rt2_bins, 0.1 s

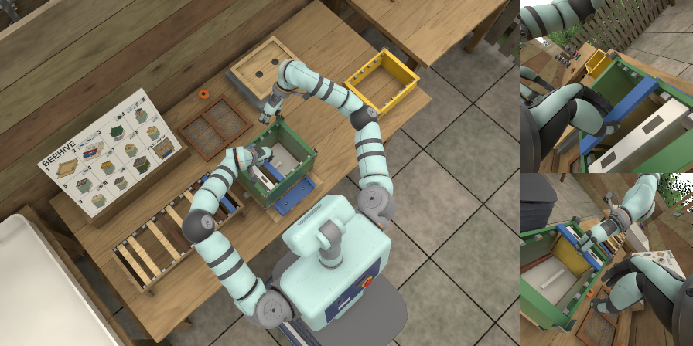R 571 -219 276, 1 1 -100, -2 100 1, 34, tips 13 16 104, 18 62 105, 3 63 105. L 485 -110 204, -3 -5 -100, -1 100 -5, 17, tips 13 -23 104, 18 -53 106, 3 -53 105. Base. Camera 48 284 1740, 26 -22 -94, -66 -75 -1

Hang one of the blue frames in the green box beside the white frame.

0 128 128 128 128 128 128 146 128 128 128 128 128 128 128 128 128 128 128 127 128 128 128 249 128 128 128 128 128 128 128 128 128 128 128 128
